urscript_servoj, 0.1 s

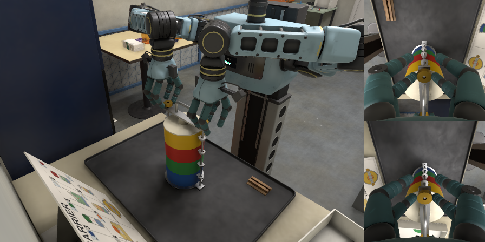R joints 106 19 -88 88 -76 97 69, 461 -25 258, 0 -1 -100, -100 -1 0, 33, tips 18 -25 131, 19 24 131, -19 21 129, -19 -22 130. L joints 121 41 -107 101 -67 89 57, 460 155 259, 0 -1 -100, 100 0 0, 34, tips 18 25 131, 19 -25 131, -19 -20 129, -19 20 129. Torso joints 672. Base. Camera 891 513 629, -57 -61 -55, -73 69 0
servoj([1.8472, 0.3281, -1.5424, 1.5279, -1.3197, 1.7010, 1.2126]) # right
rq_move(179) # right
set_thumb([0.018, -0.025, 0.131]) # right
set_index([0.019, 0.024, 0.131]) # right
set_middle([-0.019, 0.021, 0.129]) # right
set_ring([-0.019, -0.022, 0.130]) # right
servoj([2.1132, 0.7169, -1.8641, 1.7639, -1.1630, 1.5612, 0.9894]) # left
rq_move(178) # left
set_thumb([0.018, 0.025, 0.131]) # left
set_index([0.019, -0.025, 0.131]) # left
set_middle([-0.019, -0.020, 0.129]) # left
set_ring([-0.019, 0.020, 0.129]) # left
set_torso([0.672])
set_base([0.000, 0.000, 0.0000])

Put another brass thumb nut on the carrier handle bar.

servoj([1.8311, 0.3206, -1.5223, 1.5022, -1.3317, 1.7139, 0.9352]) # right
rq_move(183) # right
set_thumb([0.018, -0.024, 0.131]) # right
set_index([0.019, 0.024, 0.132]) # right
set_middle([-0.019, 0.024, 0.130]) # right
set_ring([-0.019, -0.025, 0.131]) # right
servoj([2.1397, 0.7133, -1.8885, 1.7817, -1.1461, 1.5540, 1.2708]) # left
rq_move(177) # left
set_middle([-0.019, -0.018, 0.129]) # left
set_ring([-0.019, 0.020, 0.130]) # left
set_base([0.000, 0.000, 0.0002])
